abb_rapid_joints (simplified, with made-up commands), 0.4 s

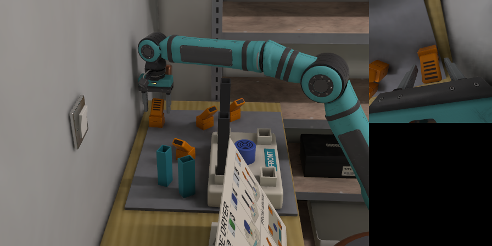R joints 33 26 67 0 87 76, 774 -465 66, 0 0 -100, 94 -33 0, 68. Base. Camera 892 1083 873, -12 -86 -49, -99 15 -2
MoveAbsJ [33.2,25.6,67.1,0.2,87.0,76.0], v10, fine, tool0;
g_MoveTo 67.7;
Set_base [0.0,0.0,0.0];

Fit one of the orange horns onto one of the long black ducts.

MoveAbsJ [33.0,25.7,67.0,-0.2,87.2,76.1], v10, fine, tool0;
g_MoveTo 33.9;
Set_base [0.0,-0.1,0.0];
